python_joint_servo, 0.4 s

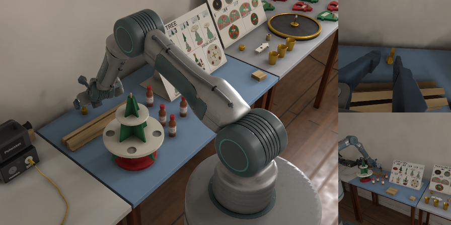R joints 13 67 83 -154 16 -18, 794 -203 77, 65 -27 -71, -38 -92 0, 34. Torso joints 288. Base. Camera -177 644 1074, 43 -63 -65, -83 -56 0
arm.servo_j([0.222, 1.167, 1.442, -2.684, 0.279, -0.321])
arm.gripper.move(0.034)
torso.move(0.288)
base.move(0.000, 0.000, 0.000)

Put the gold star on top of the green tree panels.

arm.servo_j([0.225, 1.269, 1.284, -2.591, 0.231, -0.420])
